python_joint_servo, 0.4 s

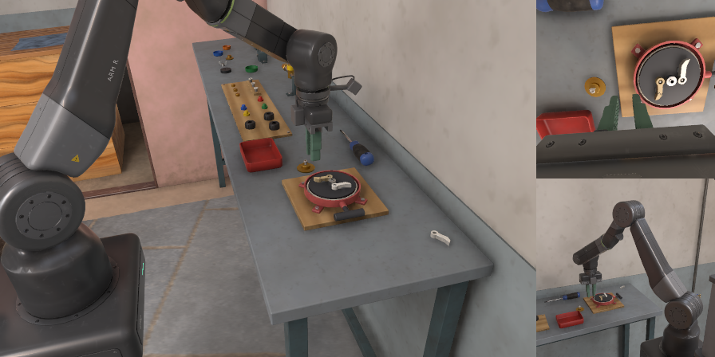R joints -30 45 78 0 57 -151, 564 212 80, 0 0 -100, 0 -100 0, 20. Torso joints 470. Base. Camera 309 -584 542, 15 83 -53, 97 -22 -6
arm.servo_j([-0.517, 0.779, 1.367, 0.002, 0.995, -2.630])
arm.gripper.move(0.020)
torso.move(0.470)
base.move(0.000, 0.000, 0.000)

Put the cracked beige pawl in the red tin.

arm.servo_j([-0.428, 0.757, 1.443, -0.005, 0.947, -2.594])
